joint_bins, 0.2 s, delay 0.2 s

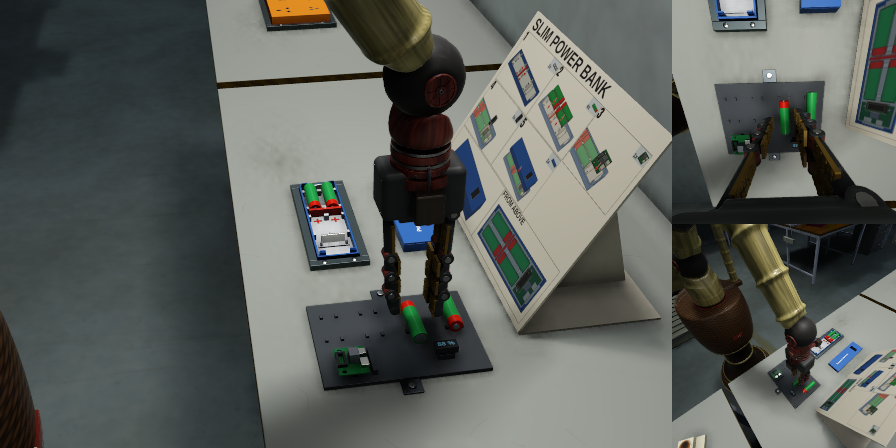R joints -4 33 20 91 0 34 98, 639 40 56, 2 0 -100, 100 -9 2, 34. Torso joints 249. Camera 328 -716 683, 23 81 -55, 96 -27 0

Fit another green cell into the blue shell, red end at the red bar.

128 131 129 126 128 126 128 23 128
